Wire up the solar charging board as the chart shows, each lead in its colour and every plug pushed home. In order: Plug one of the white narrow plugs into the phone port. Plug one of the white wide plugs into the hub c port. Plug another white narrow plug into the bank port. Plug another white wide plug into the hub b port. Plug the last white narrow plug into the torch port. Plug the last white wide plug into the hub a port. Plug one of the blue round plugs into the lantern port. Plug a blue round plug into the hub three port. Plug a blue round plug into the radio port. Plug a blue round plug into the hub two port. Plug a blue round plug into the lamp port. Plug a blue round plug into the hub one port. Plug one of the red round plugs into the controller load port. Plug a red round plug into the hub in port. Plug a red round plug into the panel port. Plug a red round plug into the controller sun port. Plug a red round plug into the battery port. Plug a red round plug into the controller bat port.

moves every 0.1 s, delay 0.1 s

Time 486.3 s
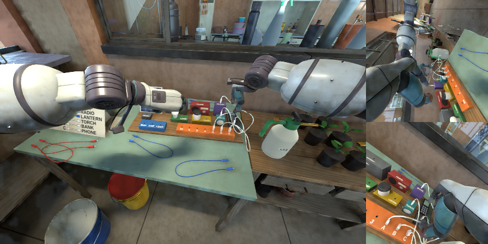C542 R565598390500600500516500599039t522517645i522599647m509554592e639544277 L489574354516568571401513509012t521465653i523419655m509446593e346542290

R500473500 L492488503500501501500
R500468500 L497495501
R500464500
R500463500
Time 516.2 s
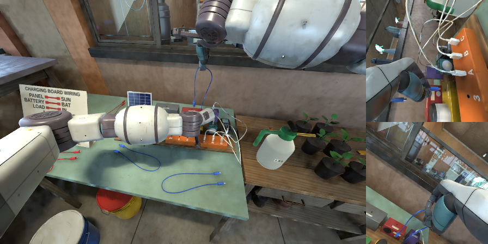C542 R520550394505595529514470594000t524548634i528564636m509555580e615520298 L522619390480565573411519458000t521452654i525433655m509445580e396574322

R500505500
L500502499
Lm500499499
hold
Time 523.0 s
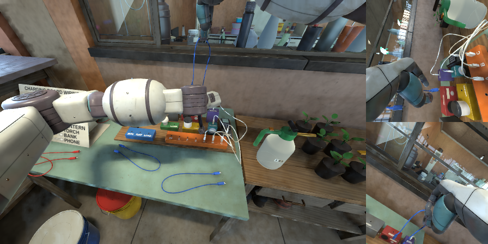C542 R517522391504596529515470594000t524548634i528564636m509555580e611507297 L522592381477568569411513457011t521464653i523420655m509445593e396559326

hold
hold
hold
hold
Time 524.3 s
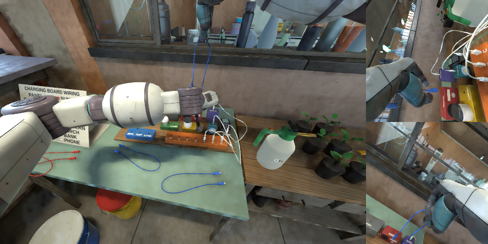C542 R517522391504596529515470594000t524548634i528564636m509555580e611507296 L521595387482570569412520457011t521464653i523420655m509445593e394563324

L492504500501500497500
L493502498501500498500
L496500499
hold
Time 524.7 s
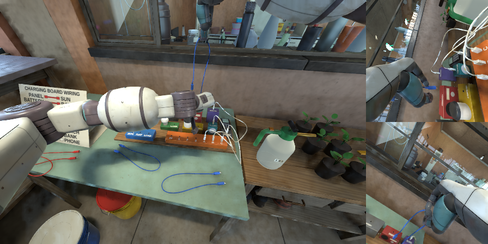C542 R517522391504596529515470594000t524548634i528564636m509555580e611507297 L518597387485570570413524458011t521464653i523420655m509445593e389566322

hold
hold
hold
L499500501e499497500
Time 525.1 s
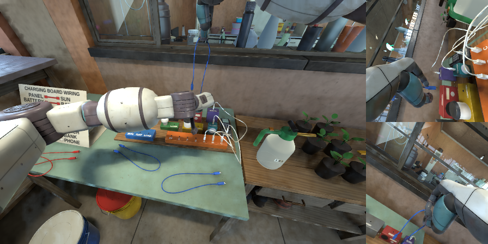C542 R517522391504596529515470594000t524548634i528564636m509555580e611507297 L518597387485570570413524458011t521464653i523420655m509445593e389566321

L498500503e498496500
hold
L500501501
hold
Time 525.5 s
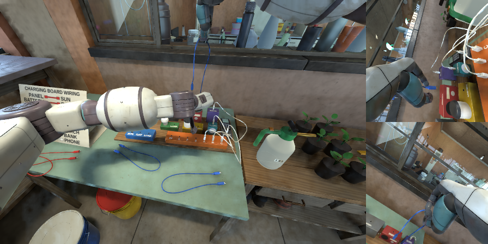C542 R517522391504596529515470594000t524548634i528564636m509555580e611507297 L518597388485570570413524458011t521464653i523420655m509445593e389565321

hold
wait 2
Lt500497500i500503500
L501500500t500495500i500504500
L501500501t500495500i500504500
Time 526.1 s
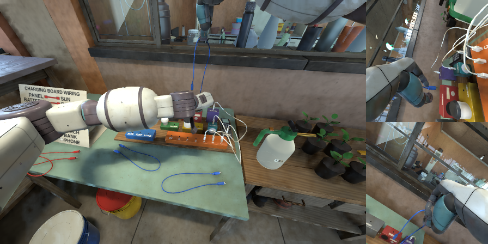C542 R517522391504596529515470594000t524548634i528564636m509555580e611507297 L518597388485570570413524458009t521463653i523421655m509445593e389565322

L502500501t500496500i500505500
Lt500496500i501505500
L502499500t500496500i501505500
Lt500496500i501505500
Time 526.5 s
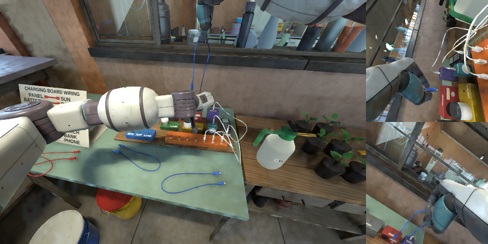C542 R517522391504596529515470594000t524548634i528564636m509555580e611507297 L518597388485570570413524458001t522457653i524427655m509445593e389565322

Lt499500500i500501500
Lt500497499i500503499m500500499
Lt501493498i501506498m500501496
Lt501492497i501507497
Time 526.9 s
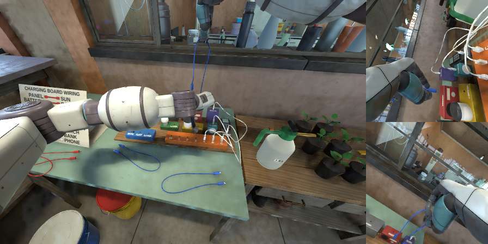C542 R517522391504596529515470594000t524548634i528564636m509555580e611507297 L519597388485570570413524458000t521456653i524429655m509445592e390565322

Lt501493498i501507498m500500496
Lt500495499i500505499m500500496
Lt500499500i500502500m500500496
hold
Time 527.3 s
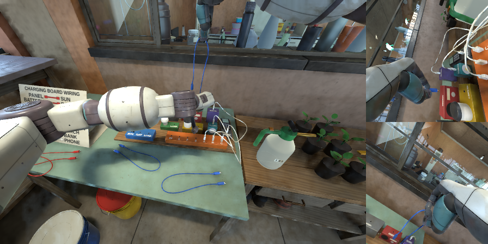C542 R517522391504596529515470594000t524548634i528564636m509555580e611507297 L519597388485570570413524458000t522453653i525431655m509446587e390565322

L498501501t500501500i500499500m500500501
L496501501t500506500i499493500m500500505
Lt500509500i499490500m500500507
Li499491500m500500506
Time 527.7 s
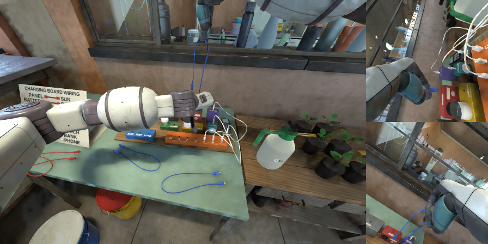C542 R518522391504596529515470594000t524548634i528564636m509555580e611507297 L518597388485569570413524458000t521457653i524428655m509446588e389565322

hold
hold
hold
hold
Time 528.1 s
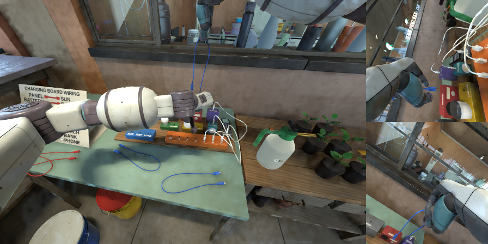C542 R518522391504596529515470594000t524548634i528564636m509555580e611507297 L518597388485570570413524458009t521463653i523421655m509446593e389565321

hold
hold
hold
hold
hold
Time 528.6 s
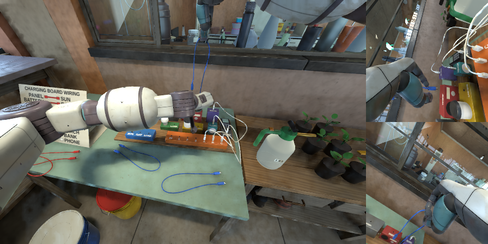C542 R517522391504596529515470594000t524548634i528564636m509555580e611507297 L518597388485570570413524458009t521463653i523421655m509446593e389565322

hold
L497501501
L494501501
hold
hold
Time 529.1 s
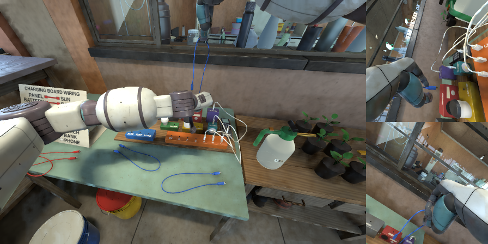C542 R517522391504596529515470594000t524548634i528564636m509555580e611507297 L516597389485569570413524458009t521463653i523421655m509446593e387565321

hold
hold
hold
hold
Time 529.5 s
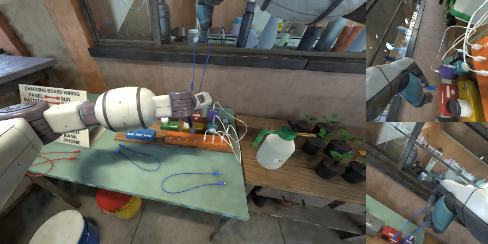C542 R517522391504596529515470594000t524548634i528564636m509555580e611507297 L516597389485570570413524458009t521463653i523421655m509446593e387565321

L499500502
L499500503
hold
L500499501
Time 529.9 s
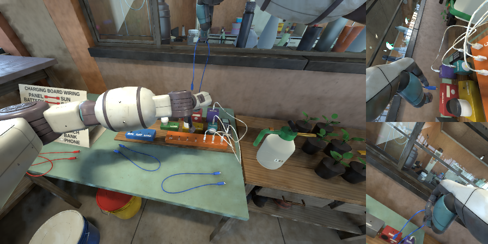C542 R517522391504596529515470594000t524548634i528564636m509555580e611507297 L516597389485570570413524458009t521463653i523421655m509446593e387565321

hold
hold
hold
hold
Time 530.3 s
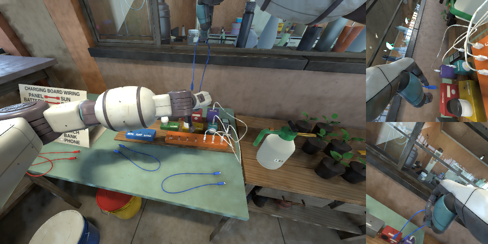C542 R517522391504596529515470594000t524548634i528564636m509555580e611507297 L516597390485570570413524458009t521463653i523421655m509446593e387565321

Lt500498500i500502500
L501500500t500496500i500504500
hold
L502500501t500497500i500504500
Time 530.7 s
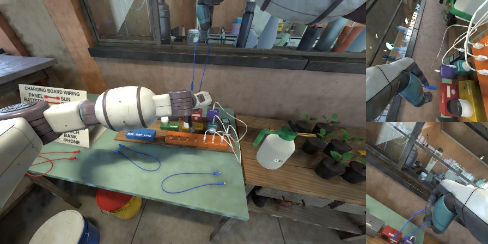C542 R517522391504596529515470594000t524548634i528564636m509555580e611507297 L516597390485570570413524458006t521461653i524423655m509446593e387565321

Lt500497500i501504500
L502500501i501504500
Lt500497500i501504500
Lt500497500i500504500
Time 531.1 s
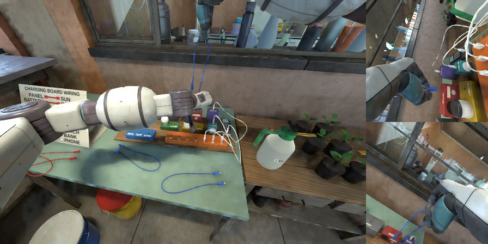C542 R517522391504596529515470594000t524548634i528564636m509555580e611507297 L517597390485570570413524458000t522457653i525428655m509446593e388565321

Lt500497500i500504500
Lt500499500i500502500
Lt500496499i501505498m500500497
Li501504499m500501496
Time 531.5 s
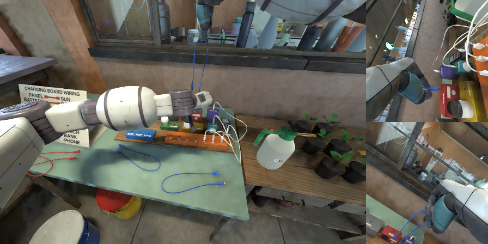C542 R517522391504596529515470594000t524548634i528564636m509555580e611507297 L517597390485570570413524458000t522455653i525432655m509446592e388565321

hold
Lm500500496
Lm500500496
Lt499502501i499498501m500499504
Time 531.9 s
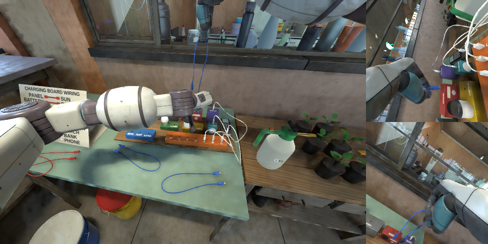C542 R517522391504596529515470594000t524548634i528564636m509555580e611507297 L517597390485570570413524458000t522453652i525434654m509447588e388565321

Lt500499501i500502501
Lt500498501
Lt500496500i501505499
Lt500495500i501505499
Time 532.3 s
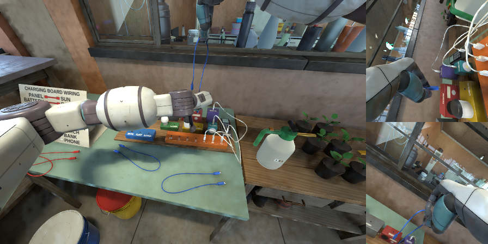C542 R517522391504596529515470594000t524548634i528564636m509555580e611507297 L517597390485570570413524458000t521453653i525435655m509446592e388565321

Lt500494500
Lt500500499i499497500
Lt500504499i498488501
Lt500508498i497483500
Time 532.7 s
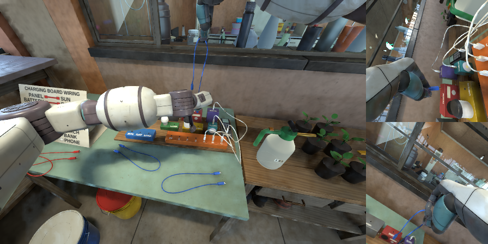C542 R517522391504596529515470594000t524548634i528564636m509555580e611507297 L517597390485570570413524458000t521453654i525436655m509446593e388565321

Lt501510499i498481498
Lt500509500i498486499
Li499496499
hold
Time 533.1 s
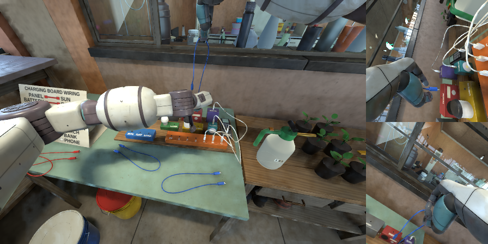C542 R517522391504596529515470594000t524548634i528564636m509555580e611507297 L517597390485570570413524458012t521463653i523416655m509446593e388565321

Lt500501500i500503500
L500500499i500502500
L499500497
L499500496
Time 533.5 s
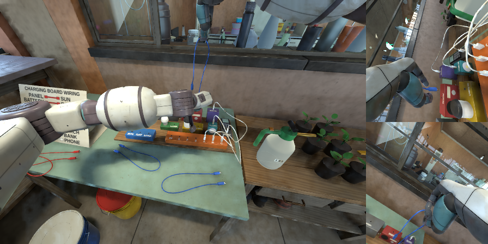C542 R517522391504596529515470594000t524548634i528564636m509555580e611507297 L517597390485570570413524458011t521464653i523419655m509446593e388565321

L499500497
hold
hold
hold
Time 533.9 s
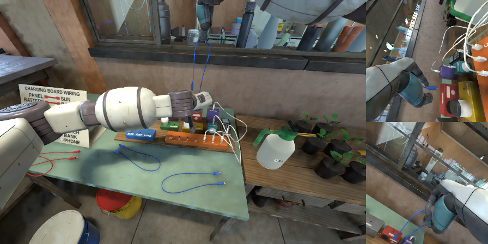C542 R517522391504596529515470594000t524548634i528564636m509555580e611507297 L516597389485569570413524458011t521464653i523419655m509446593e388566321

hold
hold
hold
hold
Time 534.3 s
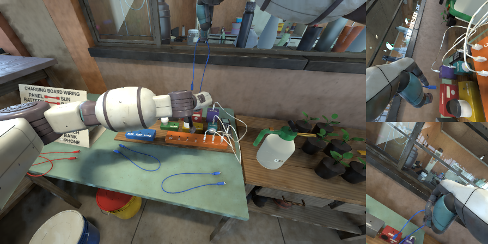C542 R517522391504596529515470594000t524548634i528564636m509555580e611507297 L516597389485570570413524458011t521464653i523419655m509446593e388566321

hold
hold
Lt500497500i500503500
L501500500t500496500i500505500
Lt500496500
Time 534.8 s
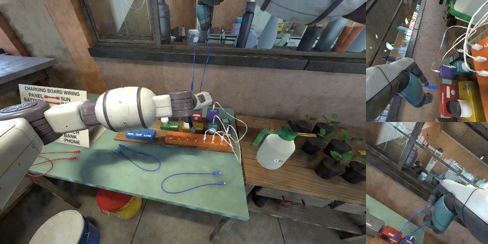C542 R517522391504596529515470594000t524548634i528564636m509555580e611507297 L516597389485570570413524458009t521463653i523421655m509446593e388566321

L502500501t500496500i501505500
L502500501t500496500i501505500
Li501505500
Lt500496500i500505500
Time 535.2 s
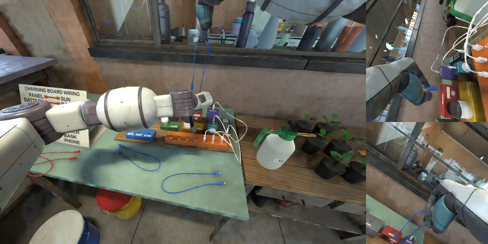C542 R517522391504596529515470594000t524548634i528564636m509555580e611507297 L517597389485570570413524458001t521458653i524427655m509446593e388566321

Lt500496500i500505500
Lt500496500i501505500
Lt500496500i501505500
Lt500496500
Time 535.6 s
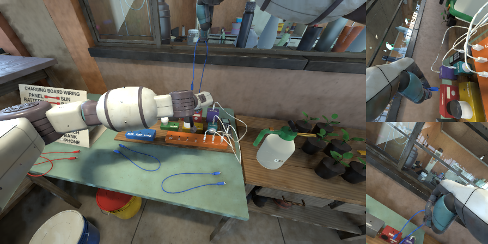C542 R517522391504596529515470594000t524548634i528564636m509555580e611507297 L517597389485570570413524458000t521454653i525432655m509446593e388566321

Lt500498500i500501499
Lt500496499i500506498
Lt501495498i501507498m500500498
L500500498t501498499i500499500m500500499
